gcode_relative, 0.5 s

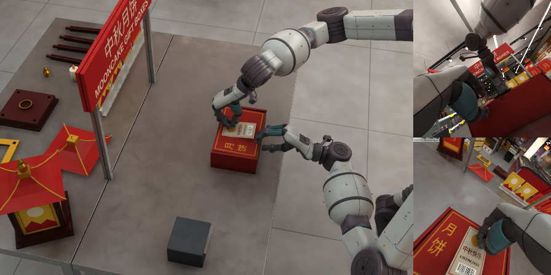R 729 -51 899, -16 0 -99, 99 0 -16, 0, tips 20 47 152, 31 62 153, 6 62 154. L 597 13 896, 88 1 -48, -48 0 -88, 30, tips 21 -33 153, 30 -83 155, 6 -83 154. Base. Camera 538 1250 2246, 14 -66 -74, -98 -21 0

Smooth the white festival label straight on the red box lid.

T1 G91 G1 X-31.1 Y-0.3 Z-0.1 A0.2 B-3.5 C0.3 S0.0
T1 M100 (thumb) 0.3 3.4 -0.6
T1 M100 (index) -0.6 -3.0 -0.7
T1 M100 (middle) 0.1 -0.4 0.3
T2 G91 G1 X4.4 Y5.3 Z-4.9 A0.0 B0.0 C0.0 S30.2
